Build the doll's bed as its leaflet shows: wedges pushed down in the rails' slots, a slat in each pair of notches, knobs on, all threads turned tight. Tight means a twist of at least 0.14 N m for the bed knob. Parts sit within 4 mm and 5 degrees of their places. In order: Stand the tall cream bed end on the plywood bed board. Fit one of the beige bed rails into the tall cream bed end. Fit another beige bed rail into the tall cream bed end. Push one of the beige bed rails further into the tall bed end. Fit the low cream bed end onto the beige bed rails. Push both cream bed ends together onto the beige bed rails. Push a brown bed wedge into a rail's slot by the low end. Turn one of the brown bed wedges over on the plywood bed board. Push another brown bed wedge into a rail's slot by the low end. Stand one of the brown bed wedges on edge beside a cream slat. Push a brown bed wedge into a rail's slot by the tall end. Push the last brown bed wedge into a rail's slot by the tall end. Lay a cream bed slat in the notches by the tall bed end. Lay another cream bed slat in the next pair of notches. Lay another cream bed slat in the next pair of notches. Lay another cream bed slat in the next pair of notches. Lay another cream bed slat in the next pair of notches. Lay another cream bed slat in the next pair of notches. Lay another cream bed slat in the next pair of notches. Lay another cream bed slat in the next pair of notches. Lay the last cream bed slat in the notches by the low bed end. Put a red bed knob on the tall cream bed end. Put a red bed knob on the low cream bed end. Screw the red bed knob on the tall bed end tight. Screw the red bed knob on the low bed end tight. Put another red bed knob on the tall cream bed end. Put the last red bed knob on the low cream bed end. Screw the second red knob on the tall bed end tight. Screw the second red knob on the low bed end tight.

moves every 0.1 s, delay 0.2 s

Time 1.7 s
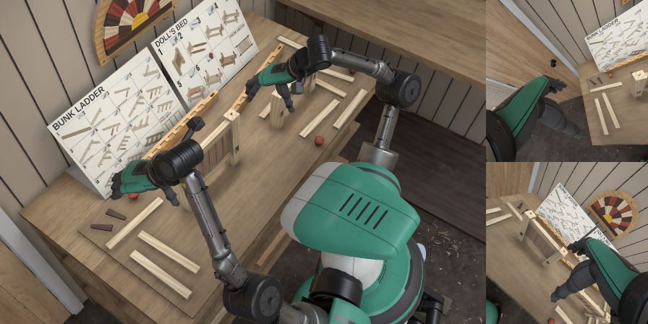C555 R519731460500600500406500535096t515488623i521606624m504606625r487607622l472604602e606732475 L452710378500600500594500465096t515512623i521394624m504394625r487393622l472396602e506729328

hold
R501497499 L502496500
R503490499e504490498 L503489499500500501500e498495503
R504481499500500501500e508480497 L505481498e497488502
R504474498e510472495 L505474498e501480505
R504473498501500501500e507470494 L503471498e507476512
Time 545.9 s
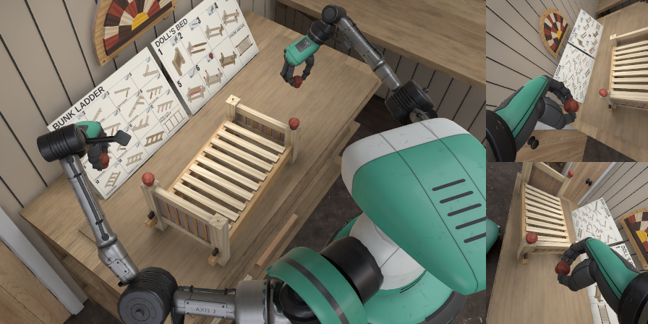C555 R541756508500600501409500459025t516525624i524566625m507565625r490543556l478542551e609727456 L421709400498600501513501401025t515475624i524434625m506436625r490457556l478458551e457715322

hold
hold
hold
B500500501
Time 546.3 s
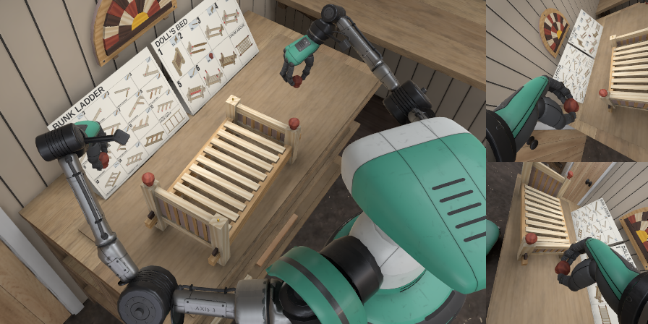C555 R541756508500600500409500459025t516525624i524566625m507565625r490543556l478542551e608727455 L421709400499600501513501401025t515475624i524434625m506436625r490457556l478458551e457715322

B500495508
B500487520
B500478535
L504497503 B500470549
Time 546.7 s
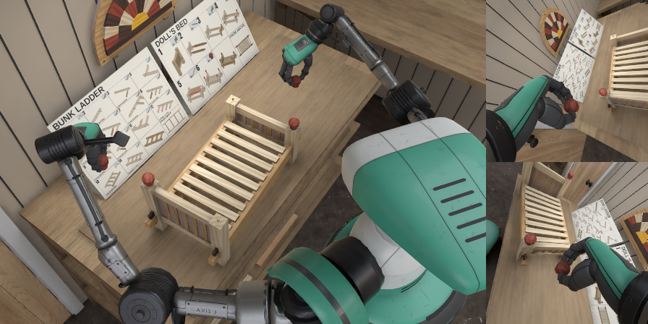C555 R539756508500600500410500457025t516525624i524566625m507565625r490543556l478542551e607727456 L421709398499600501514501401025t515475624i524434625m506436625r490457556l478458551e458715322

B501462559
B501457567
B502455572
B502454574
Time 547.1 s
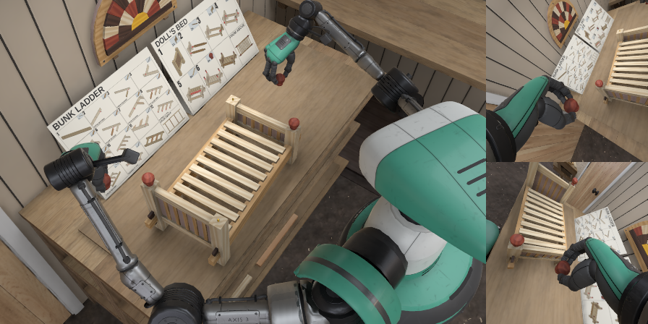C555 R525756510500600500417500444025t516525624i524566625m507565625r490543556l478542551e601727468 L426709383499600501529501404025t515475624i524434625m506436625r490457556l478458551e471715314

B502455572
B501458568
B501463560
B501470549
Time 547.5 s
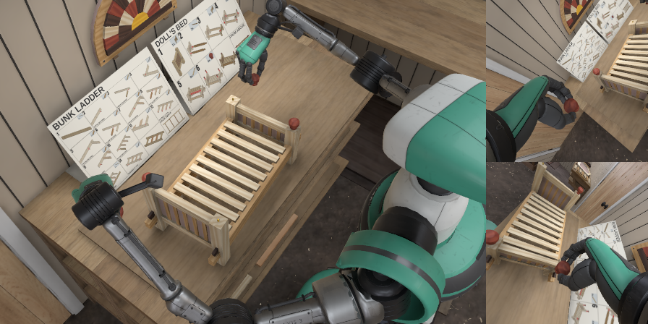C555 R505756509500600500431499427025t516525624i524566625m507565625r490543556l478542551e589727484 L435709364499600501549501413025t515475624i524434625m506436625r490457556l478458551e495715306

B501478536
B500486522
hold
hold
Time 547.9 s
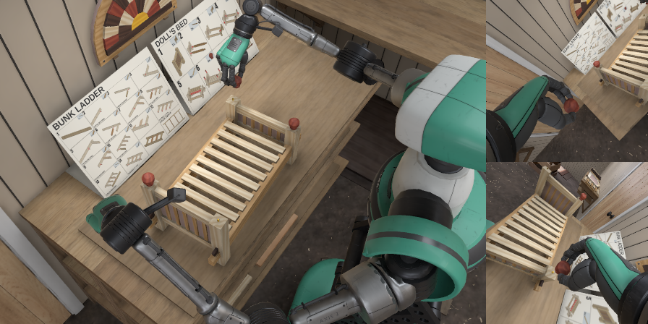C555 R493756507500600499442499419025t516525624i524566625m507565625r490543556l478542551e578726494 L443709354499600500561501420025t515475624i524434625m506436625r490457556l478458551e512715304

hold
hold
hold
Lt503482495i497512496
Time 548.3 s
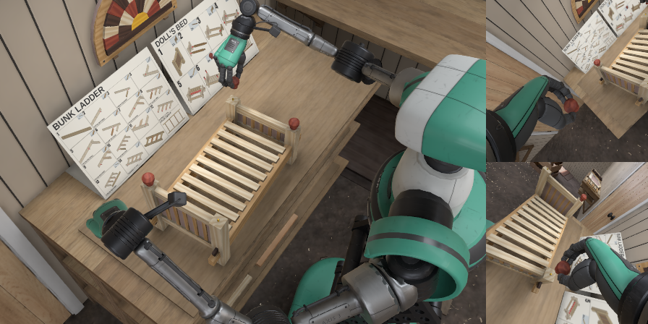C555 R492756506500600500442500418025t516525624i524566625m507565625r490543556l478542551e577727494 L443709352499600501561501421025t515475624i524434625m506436625r490457556l478458551e514715304

hold
hold
hold
R499508499 L511500509499495499500
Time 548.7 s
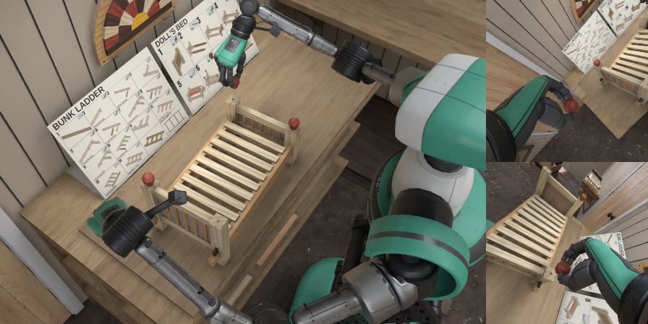C555 R492756507500600500442499418025t516525624i524566625m507565625r490543556l478542551e577727494 L444709353499600500561501421025t515475624i523434625m506436625r490457556l478458551e514715304

R498518500 L522500520497488498500
R498522501 L531499529496483498500t502481495m501505499
R499520501500499500500 L536499533496481498500t502479494i498514496m501506498
R500517500 L539499535496480498500t502476492i498515495m501507497e497497506
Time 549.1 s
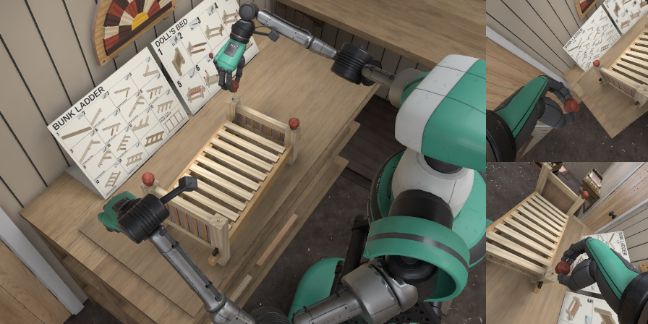C555 R492761506500600500442500418025t516525624i524566625m507565625r490543556l478542551e577728494 L450709358501600498570498429025t516475624i523434625m506436625r490457556l478458551e514716303

R500514500 L539500534497479499500t502475492i498516495m500508497e497487503
R500508500 L538503533499478500500e498481500
L537509532500477500500e498478501
L531523526501476501500e499483501
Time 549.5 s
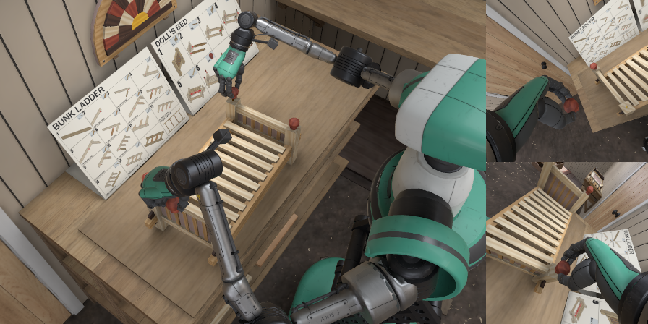C555 R491768507500600499443500418025t516525624i524566625m507565625r490543556l478542551e576730493 L466709373503600493588494453024t515474624i523434625m506436625r490457556l478458551e513715305

L523538520502476502500e500494499
L518546515502478502500e500500500
L516547513502479502500e498504505
L514544511502480502500e497503507
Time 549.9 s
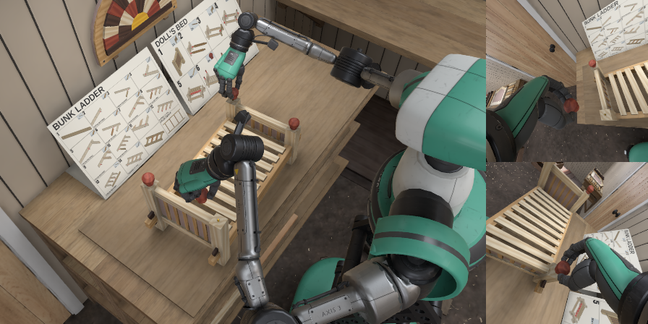C555 R492769506500600500443500418025t516525624i524566625m507565625r490543556l478542551e576730493 L478722384502600496599498486024t515474624i523434625m506436625r490457556l478458551e513708305

Rt502525492m499490496 L513543510502483502500e496507510
L509537507502488501500e498511507
L505533504501493500500t502479494i498514496m500507498
L503526502501497500500t501482495i499513496m500505498
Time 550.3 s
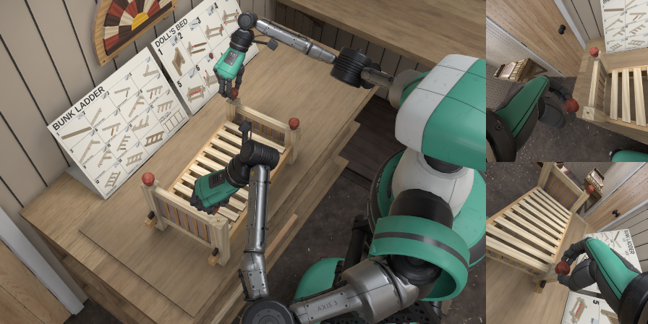C555 R491769506500600500443500418025t516525624i524566625m507565625r490543556l478542551e576730493 L484741388499600499599501512024t515474624i523434625m506436625r490457556l478458551e512710307

L502523500t501484495i499512496
L500512500t501484496
L500504500
hold
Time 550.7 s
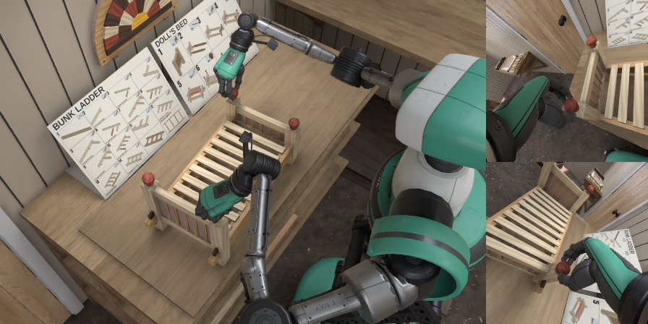C555 R491768506500600500443500418025t516525624i524566625m506565625r490543556l478542551e576730493 L485752389500600500599500517025t515475624i524434625m506436625r490457556l478458551e512715308

hold
hold
R500501500 L500500499500499501500
R500502501501500500500 L501502499
R500504501 L501504499
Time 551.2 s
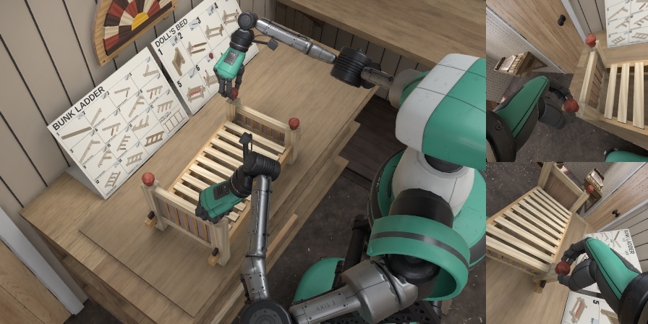C555 R491768506500600500443500418025t516525624i524566625m506565625r490543556l478542551e576730493 L485752389499600500599501516025t514475624i524435625m506436625r490457556l478458551e512716308

R500504501 L501504500t503482496
R500504500 L500504500
R500504500 L500504500
R500504500 L500503500
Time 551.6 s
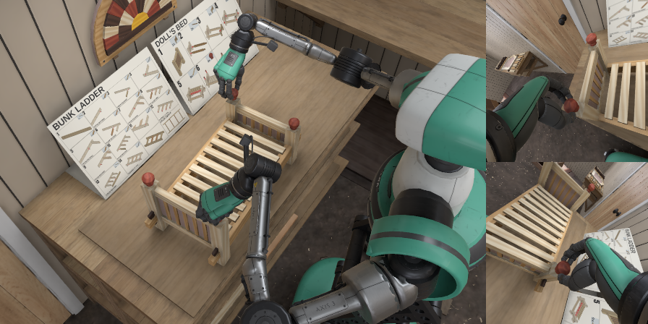C555 R491770507500600500443500418025t516525624i524566625m506565625r490543556l478542551e576730492 L485753389499600500598501517025t514475624i524435625m506436625r490457556l478458551e512717308

L500502500
R501501500 L500501500
hold
Lt502482495
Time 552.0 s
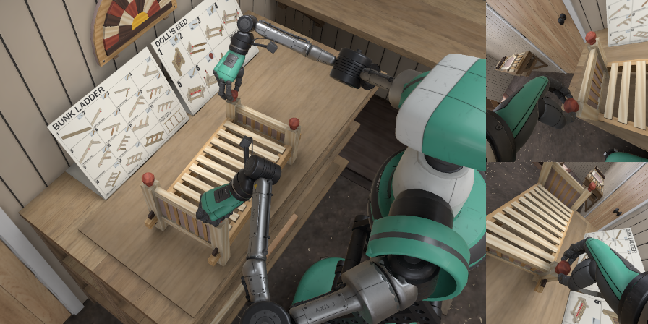C555 R491771507500600500443500418025t516525624i524566625m506565625r490543556l478542551e576731492 L485755389499600500598501517025t515475624i524434625m506436625r490457556l478458551e512717308

R500501500
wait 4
L500500501
hold
Lt503481495i498512497
Lt503479493i497513496m500506498
Lt503481495i498512497m500505499
R501501500500503500500t502527491i498485495m499489496 L500499502499503500500t504476492i498515495m500508497
R501501499500508500500 L500499503499508500500t503481494i498513496m500506498
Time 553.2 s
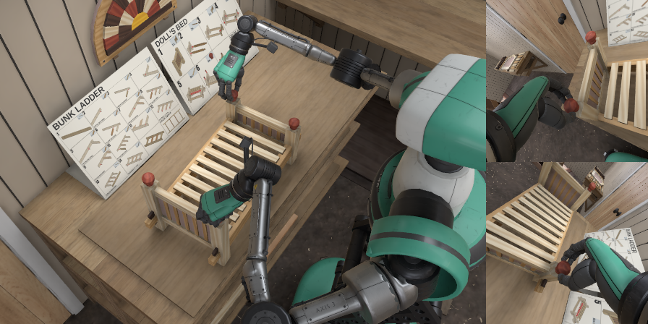C555 R491771507500600500443500418025t515525624i524565625m506565625r490543556l478542551e576731492 L485755389499600500598501517025t515475624i523434625m506436625r490457556l478458551e512717308

R501501499500514500500 L500500504500514500500t504478493i498514495m500507497
R501501500500520500500t504528490 L500500503500520500500t504475492i497515495m500508497
R500501500500525500500 L500499503500526500500t505472491i498516495m500510497
R500501500500529500500 L500499503500529500500e511494475
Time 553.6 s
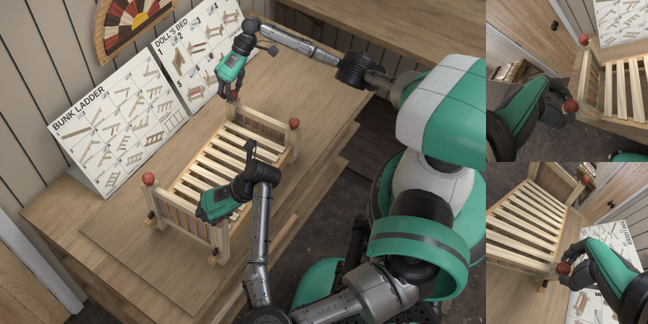C555 R491771507500600501431500427025t513525624i525565625m505565625r490543556l478542551e580734494 L485755389498600499600502503025t514475624i523435625m506436625r490457556l478458551e513717306

R500501500500531500500 L501499502501532500500
R500501500499534500500 L501499502501534499500t506472490m500509496
R500501500500537500500 L501500503500537499500
R500501501500541500500 L502500503500542500500
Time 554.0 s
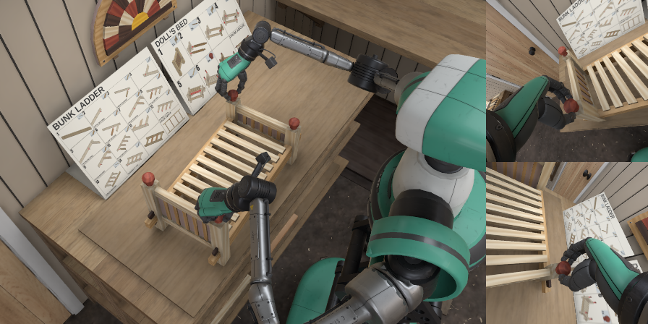C555 R491771507500600501407500463025t513525624i525565625m505565625r490543556l478542551e590740497 L485755389498600499592501460024t514475624i524435625m506437626r490457556l478458551e518715296

R500501501500544500500t506528490i497486495 L502500502500545500500
R500501501500545500500 L502500502500545499500
R499501500500546500500 L501500502500545499500
R499501500500546500500 L501500501500546500500e493502510
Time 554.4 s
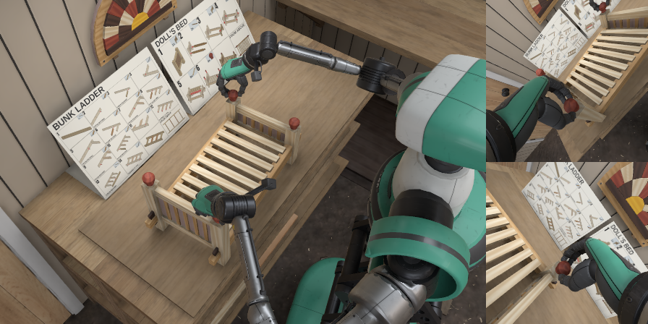C555 R491771507500600500403500523025t514525624i524565625m505565625r490543556l478542551e597743498 L485755390498600499552500415024t515475624i524435625m506437625r490457556l478458551e523714289

R499501501500546500500 L502500501500546500500
R500501501501546500500 L502500501500545499500
R500501501501546500500 L501500501500545499500
R499501501500545500500e464496479 L501500500499546500500e483503533
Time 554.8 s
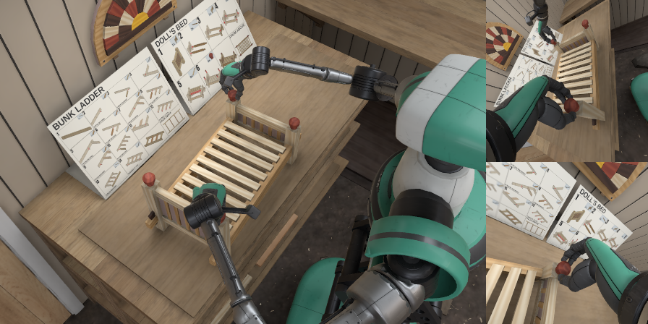C555 R491771507500600500438500579025t515525624i524565625m505564625r490543556l478542551e591746493 L485755390498600500488499401024t516475624i524435625m506437625r490457556l478458551e520716293

R499501501500535500500 L501499500499536500500
R500501500501518499500 L501499501500518500500t503476492i497515495m500507497
L500499500t502481495i498513496m500505498
R500501500500501500500
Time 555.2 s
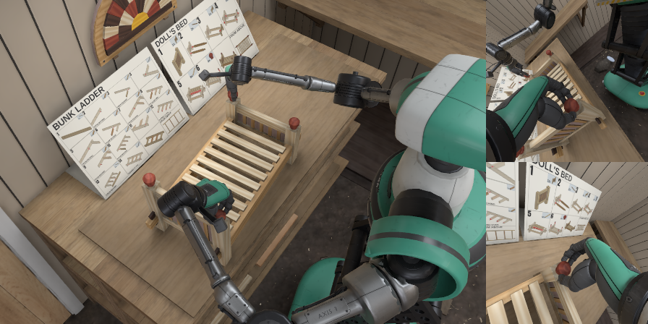C555 R491771507499600500489500599025t514525624i524565625m505564625r490543556l478542551e579746485 L485756390499600500436499423024t516475624i524435625m506437625r490457556l478458551e514718305

Lt502479494
Lt502476492i498515495m500507497
R499500500500498500500t502515496i499493498m500495498 L499499500499498501500t501488497i499507498m500504499
R499499500500494500500t501500500i500499500m500499500 L499499500499494501500t500501500i499500500m500500501
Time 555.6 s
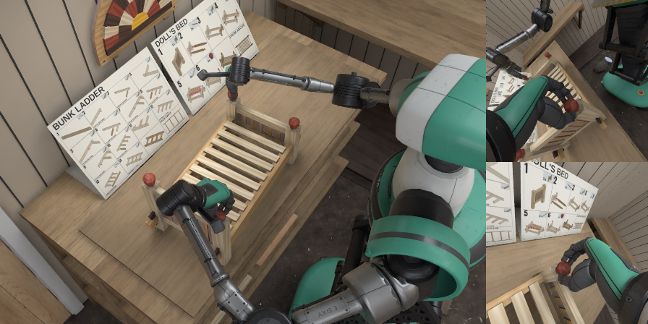C555 R492771507500600501492499600025t515525624i524565625m505564625r490543556l478542551e577746484 L486755390499600500435500424025t516475624i524434625m506437625r490457556l478458551e513718306

R498499501500484500500t500499500i500501500m500501500 L499499500500484500500i500499500m500499500
R498499500500470500500t500499500i500501500m500502500 L499499500500470500500t500502500i500499500m500498500
R499499499500460500500t500499500i500503500m500502500 L499499499500460500500t501502500i500498500m500497499
R501499499499454500500t500499500i500504500m500503500e534498522 L500499499501457500500t501502500i500498500m500497500e516491470
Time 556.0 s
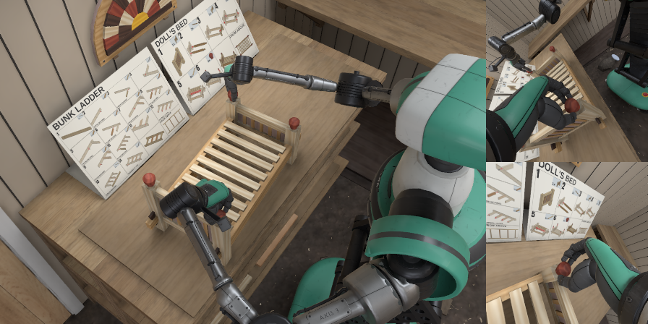C555 R491771508500600501475499597028t515522624i524565625m505565625r490543556l478542551e579746486 L485755390498600500449499414028t515477624i524432626m506436626r490457556l478458551e514718303

R501499500499452500500t500496500i500506500m500507500r500498503l500499503 L501500500501456501500t500505500i499494500m500492500r500501502l500501503
R501499500500452500500i500505500m501507500r500497504 L501500501501456501500t499503500i500495500r500502506
R500499500500451501500t500499500m501505500r500498507l501498506 L500500500501456500500r500501505l501502506
R500499500499451501500i500502500l500499504 L499500500501456499500t499500500r500501503l500501503
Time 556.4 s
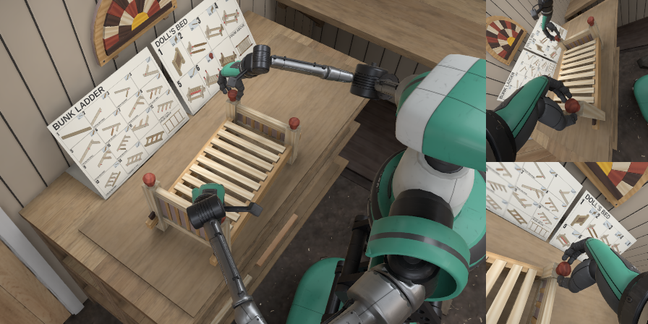C555 R491771507501600500420500560036t515520624i524571625m505571625r490542558l478541552e592745494 L485755390498600499511500401036t516480624i524428626m506430625r490458557l478459552e521715292

R500500500499452500500r500500504l500500503 L499500500500456500500t500499500r500500502
R500499500499452500500r500500502l500500502 L499500500500455500500t500499500r500500502l500500502
R500498500499452501500r500500502 L499499500500455500500r500500502
R500499500499452501500r500500502 L499499500500455501500r500500502e483501526
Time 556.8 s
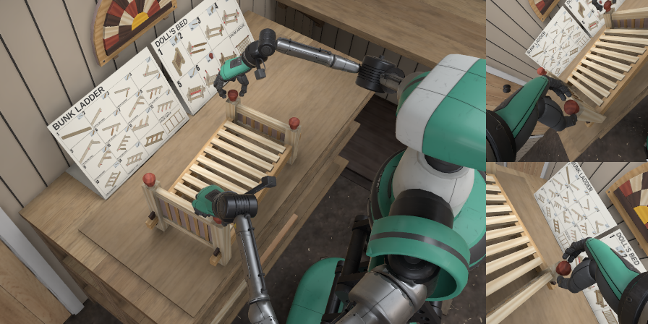C555 R491772507501600501400501493039t515519624i524573625m506574625r490540564l478540557e596742498 L485755390498600499569501427040t515481624i524426626m506426625r490459562l478460556e522714289

R500500499500453500500l501500501 L499499500500456501500r500500502l500500502
R500500499500454500500 L500500500500458500500
R500499500500460501500 L500500500500463500500r500500502
R500499500500473500500l500499501 L499500499499474500500t500498500r500501501l501500501
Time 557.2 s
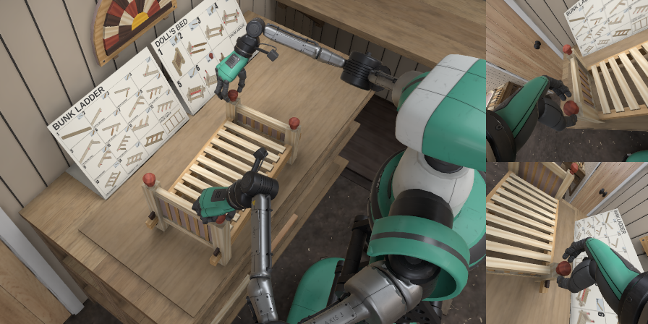C555 R491771507500600500429501430039t515520624i524574625m506574625r490540566l478540559e584736496 L485755390498600501599502484040t515481624i524426626m506426625r490459565l478460558e516715298

R501499500500486500500 L500500499499486500500
R502499500501494500500 L501500499499494500500
hold
R500500500
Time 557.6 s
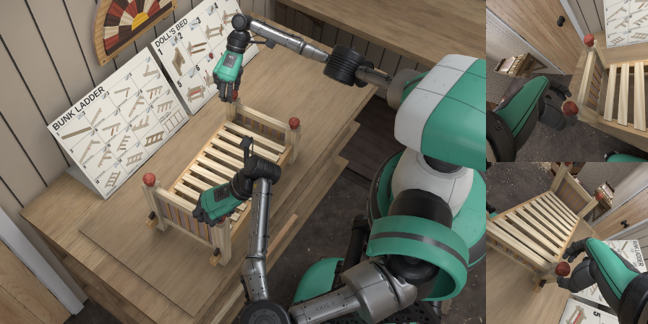C555 R491771507499600500457499410039t515520624i524574625m506574625r490540566l478539560e570726490 L484755390498600500599502517040t515481624i524426626m506426625r490460566l479460560e512716308

hold
Lt501498500
hold
hold
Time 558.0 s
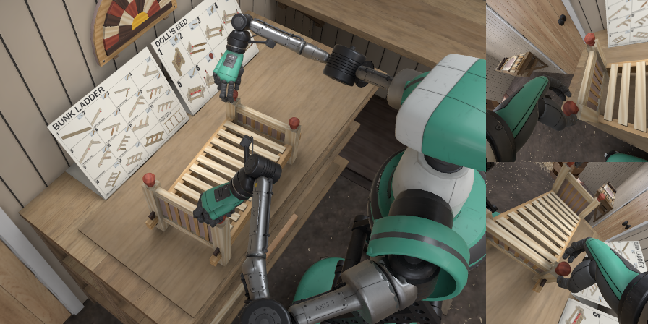C555 R491771507500600501458500409039t515520624i524574625m506574625r490540566l478539560e570725489 L485755390498600500598502517039t515481624i524426626m506426625r490460566l479460560e512717309

R500501500t500501500i500499500m500498500 L502499500i500503500m500502500
R500502500500501500500t500505500i500496500m500495500 L503499499t500499500i500506500m500505500
L502499499500501499500i500506500m500505500
Rt500504500i500496500m500495500 Lt500501500i500506500m500505500
R500499500500501500500t500499500i500496500m500495500 L501499500500501500500i500506500m500505500
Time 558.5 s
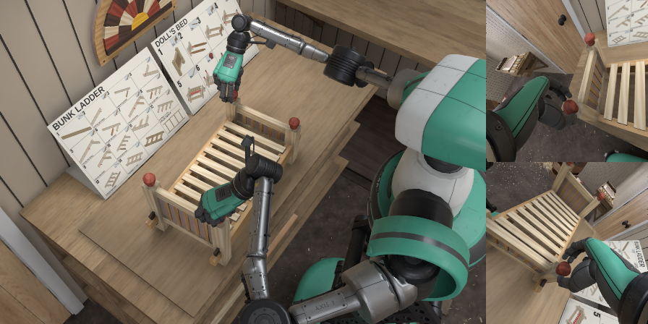C555 R491772507500600501457500410034t515522624i524571625m506571625r490540566l478539560e570726489 L485755390498600500599502517035t515479624i524430626m506429625r490460566l479460560e512716309

Rt500498500i500496500m500495500 Li500506500m500505500
Ri500496500m500495500 L500500500i500502500m500505500
Ri500496500m500500499 L500500500500501500500t500492499i499504499m500503499
R500499501500501500500i500496500 L501500500t501482496i498508497m500506497r500500497l500500498
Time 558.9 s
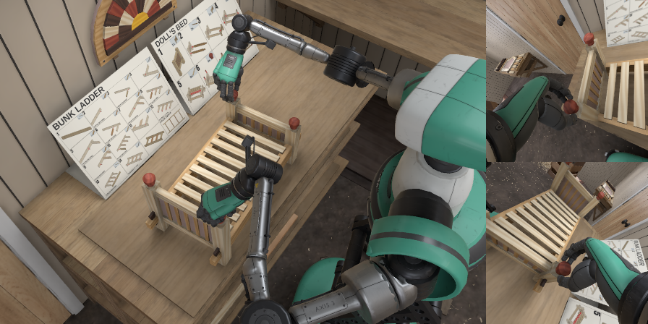C555 R491771507500600501456500410030t515521624i524567625m506566626r490540566l478539560e571726490 L485755390498600500599502516031t515480624i524435626m506434626r490460566l479460560e512716308

R501500501500502500500t500502500i499500500m500499500 L502500500500502500500t502473492i498513495m500510494e501497497
R501500501500507500500t501512498i499496499m500493499r500500499l501500499 L501500500500507500500t502473491i498515494m499512494r500500497l501500497e502495494
R500501501500514500500t501521495i498491497m500489497r500500497l501500497 L501500500500514500500t502473492i498516495m499514495r500500497
R500502500500527500500t501517496i499492497 L501501500500527500500r500500497l501500498
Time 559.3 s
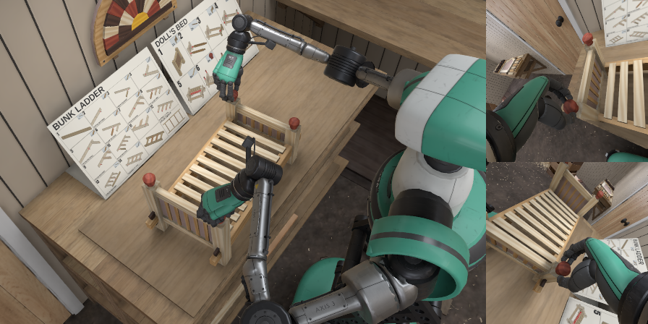C555 R491771507500600501454500411030t515521624i524565626m506566625r490540566l478539560e571726490 L485755389498600500599502513025t515476624i524436625m506436625r490460563l479460558e512716308

R501501500500539500500t502519495i499491497m499490496r500500497 L500501500500538499500m500513495r500500497l500500498
R501502500500545500500t502522494i499490497m499489495r500500497l501501497 L501502500500545499500r500500497l500500498
R501502500500547501500t503524493i498488497m499487495 L501502500500548500500e520495468
R500502500500548501500t503527492i498487496m500486494r500500497 L501502500500549500500r500499497l500499498
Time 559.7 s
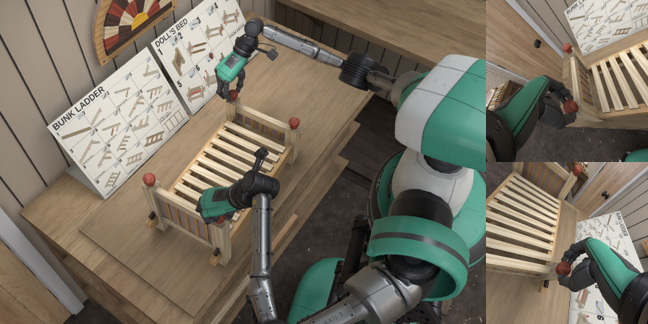C555 R491772507500600501420501440026t515524624i524565625m506564625r490540563l479539557e583736495 L485755390499600500595501469024t515476624i524437625m506437625r490460560l479460555e516715298

R500503500500549500500r500501497l500500498 L501502500500548500500
R500503500499549500500l500500498 L500502500500548499500
R500503500500548500500t504526492r500501497l500500498 L500502500500549499500r499499499l500499498
R500503500500548500500 L500502500500549499500
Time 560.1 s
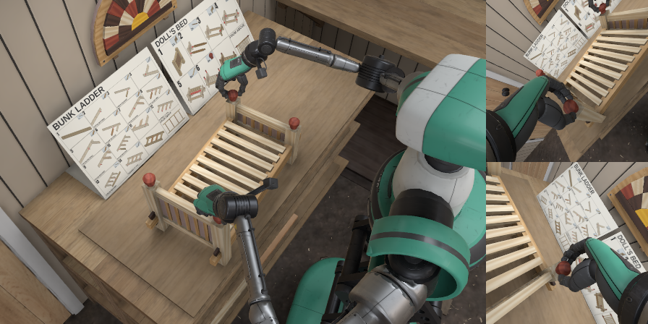C555 R491772507500600501400500507025t514524624i524564625m507564625r490541559l479540554e596742498 L486755390498600499552500415024t515476624i524437625m506436625r491459557l479459553e523713288

R500503500500549500500 L500502500500548500500
R500503500500549500500m499485494r500501499l500501499 L500502500500548500500r500499499e484505525
R499503500500549499500e468502482 L500502500499549499500
R499503500500549499500 L500502500499549499500
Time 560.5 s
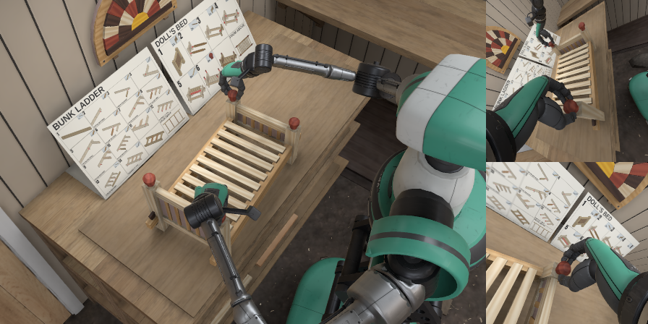C555 R491772507499600500429500570025t514524624i524564625m507564625r490541557l479540552e594745495 L486755390497600500484499401024t516476624i524437625m506437625r490459557l478458551e520715292

R499502500501546499500t505527492r499501499l500501499 L499502500499546499500
R499502499501529499500 L499502500499529499500
L499502500499511499500
R499502500500502499500
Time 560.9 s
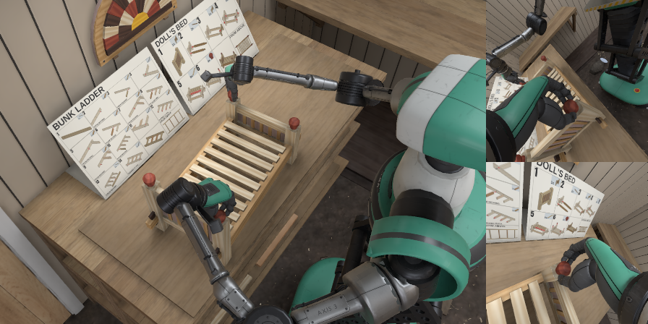C555 R491772508499600500487500599025t514524624i524564625m507564625r490542556l478541551e580745486 L486755390498600500426499433024t516476624i524437625m506437625r490458556l478458551e513717307

L499502500500501500500
L499502500
hold
R498502499500499500500t504521494i498491497m499489495 L499502500499499500500t500479494i498512496m500509496r500499500
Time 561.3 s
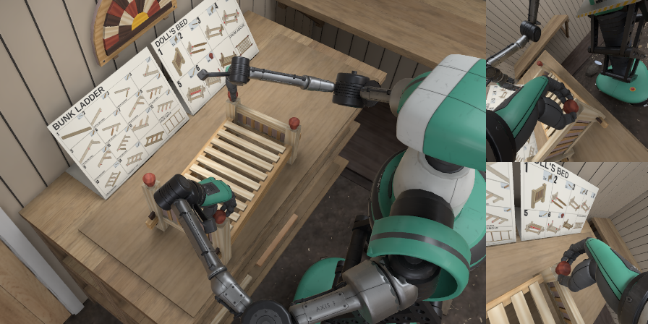C555 R492772508500600500492500600025t515524624i524564625m507564625r490543556l478542551e577745485 L486755390498600500423499436024t516476624i524437625m506437625r490458556l478458551e512717309

R498501499500496500500t501507499i499497500m499496499 L499501500499496500500t500493499i499504499m500503499
R497499499500490500500t500499500i500501500m500501500 L498500500500490500500t500501500i500499500m500499500r500501500
R497499499500477500500t500499500 L498500500500477500500t500501500m500499500r500501500
R498500499500464500500t500498500i500502500m501502500 L498500500500464500500t500501500i500498500m500498500e513496470
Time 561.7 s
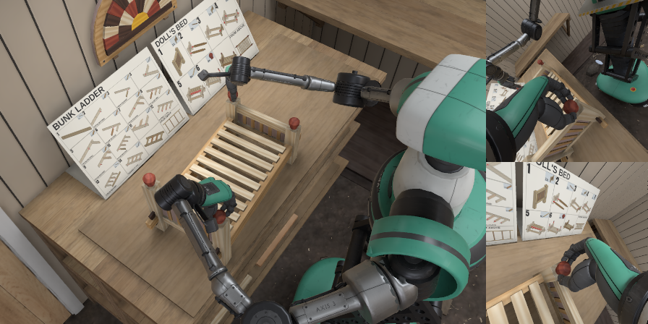C555 R491772508500600500487500599027t515523624i524565625m506564626r490543556l478542551e578745485 L486755390498600500426499433026t516477624i524437626m506436625r490457556l478458551e512717309

R500500499500457500500t500498500i500503500m500502500 L499500500500456500500t500502500i499499500m500498500
R500499499500453500500t500495500i500507500m500507500r500499501l500499501 L500499499501453500500t500505500i499494500m500493500r500500501l500501501
R500499499500452500500t500496500i500507500m500508500r501497503l501497503e529492519 L500499499501452500500t500505500i499491499m500492500r500502503l501502503
R501499499500452500500t500499500m500506499r500498506l500499504 L500500500501452500500t500502500m500494500r500501506l500502505
